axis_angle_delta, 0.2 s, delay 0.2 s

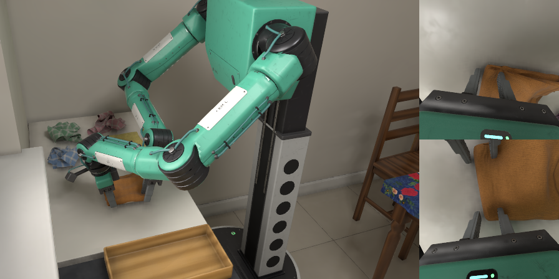R 411 41 804, 21 -1 -98, -5 -100 0, 34. L 522 32 801, -22 1 -98, -5 -100 0, 34. Base. Camera 680 1107 1633, -36 -79 -49, -92 38 7

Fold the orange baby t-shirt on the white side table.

right position: 0.0 0.0 -0.2
left position: 0.0 0.0 -0.3; rotation: 0.61 0.75 -0.27 0.1; gripper: 3.4
base: 0.0 0.0 0.0
